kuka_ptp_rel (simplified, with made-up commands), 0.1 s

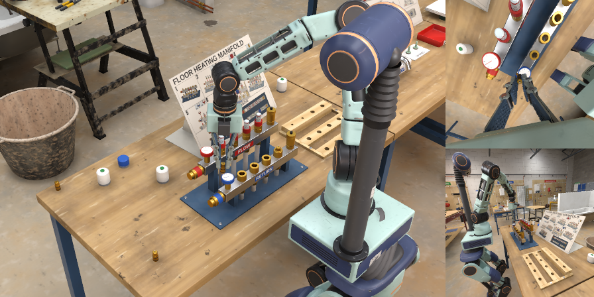R joints 48 29 89 123 -33 60 103, 360 161 191, 1 2 -100, -70 -71 -2, 13. Torso joints 323. Base. Camera -569 1048 1253, 57 -54 -62, -69 -72 0

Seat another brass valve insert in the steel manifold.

PTP_REL {A1 6.04, A2 1.02, A3 2.65, A4 1.98, A5 -1.05, A6 -0.02, A7 -2.26}
GRIP(0.0)
